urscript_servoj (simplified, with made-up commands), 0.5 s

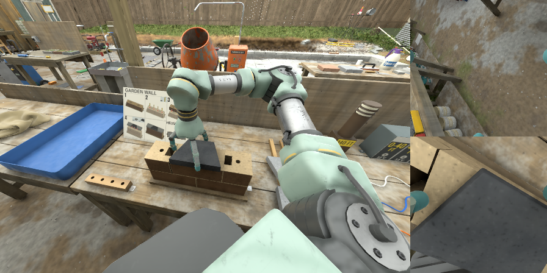R joints 103 45 -92 120 -115 113 -8, 417 -195 997, 0 -1 -100, -70 -71 1, 138, tips 0 -67 146, 71 41 147, -71 41 147. L joints 119 -4 80 131 83 104 117, 374 570 1167, 67 47 -57, 37 -88 -29, 142, tips 0 82 146, 71 -41 147, -71 -41 147. Torso joints 331. Base. Head -33 41. Camera 96 -46 1373, 63 -41 -66, -55 -84 0
right: servoj([1.8032, 0.7842, -1.5981, 2.0905, -2.0090, 1.9736, -0.1348])
right: rq_move(8)
right: set_thumb([0.000, -0.067, 0.146])
right: set_index([0.071, 0.041, 0.147])
right: set_middle([-0.071, 0.041, 0.147])
left: servoj([2.0815, -0.0617, 1.3930, 2.2862, 1.4487, 1.8143, 2.0421])
left: rq_move(0)
left: set_thumb([0.000, 0.082, 0.146])
left: set_index([0.071, -0.041, 0.147])
left: set_middle([-0.071, -0.041, 0.147])
set_torso([0.331])
set_base([0.000, 0.000, 0.0000])
set_head([-0.5764, 0.7193])

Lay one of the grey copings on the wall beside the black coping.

right: servoj([1.8913, 0.7730, -1.5791, 2.0493, -1.9532, 2.0436, -0.1910])
right: set_thumb([0.000, -0.066, 0.147])
right: set_index([0.071, 0.041, 0.146])
left: set_thumb([0.000, 0.083, 0.146])
left: set_index([0.070, -0.041, 0.147])
set_base([0.000, 0.000, -0.0004])
set_head([-0.5753, 0.7194])
